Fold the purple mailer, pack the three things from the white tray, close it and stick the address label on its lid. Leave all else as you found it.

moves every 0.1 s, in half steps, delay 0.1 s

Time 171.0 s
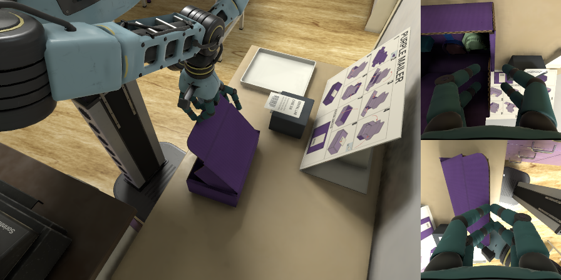C556 R489623357492600503407491535000t518493631i519505631m481510632r481499629e449539300 L508651378560577476539498592035t519526631i519475631m481474631r481526631e521588449

Ri500490496 L459460516501500502500
L450454521504500507500e501500497
R498504501498502497500t500506497m500488495r500505498 L456462529506500515500
R497506502496502489500 L473476542508500523500
R493510504493502483500 L498492567513500532500
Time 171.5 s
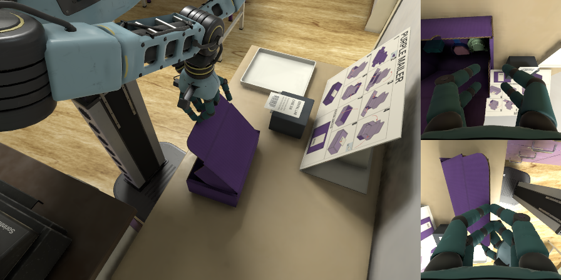C556 R489623357494600502407493535000t518493631i519505631m481510632r481499629e449539300 L500644383554581478540498592035t519526631i519475631m481474631r481526631e521587450

R490510503493500479500 L523502595517500539500
R489512504491500480500 L547500602521512534500
R487512505493500479500 L568490586528538521500
R487512505493500479500 L583484559533562507500
R486512503492500477500e502490503 L592484534536578498500
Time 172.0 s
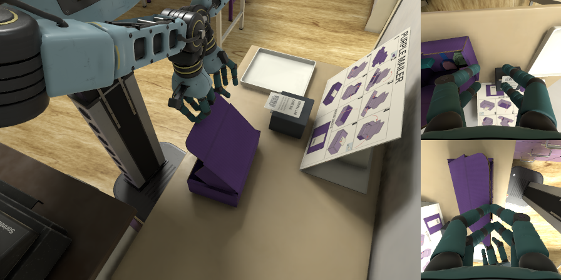C556 R487625358508600497407508535000t518493631i519505631m481510632r481499629e448537300 L509643400535593486555492583035t519526631i519475631m481474631r481526631e525571471

R486512503492500477500 L597492501536584494500
R486512503490500478500 L602506466535586492500e525464479
R486512503490500478500 L606520436533588489500e532482446
R486514503493500479500 L607528417530588488500
R488514502493502479500 L604534403530588488500
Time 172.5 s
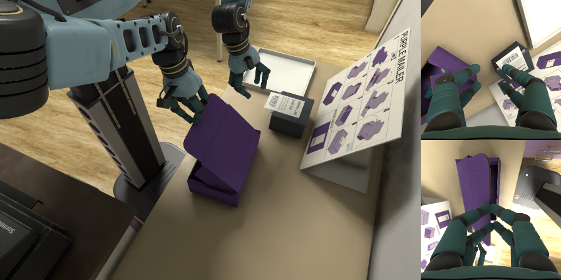C556 R485627358523597491409525534000t518493631i519505631m481510632r481499629e449536301 L530645394532594488590473534035t519526631i519475631m481474631r481526631e530563468

R486514503493502479500 L596538392528588489500
R486514503492500477500 L572542378526578493500
R486514503492500477500 L538546367520562496500
R487514505492500477500 L504548358515544498500
R489514504493500479500 L478550357512532500500
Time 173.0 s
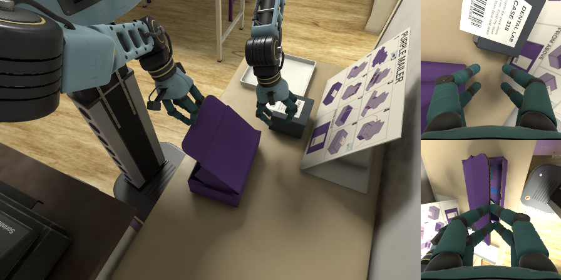C556 R483629359538592486414540532000t518493631i519505631m481510632r481499629e451539303 L544654370530595489593469482035t519526631i519475631m481474631r481526631e534567444

R489512504494500485500 L461550357509524504500
R490512503497500490500 L454550356507520505500
R492512502 L449546380506516506500
R492512502 L443538417504512503500e447524408
R494512501 L449526457
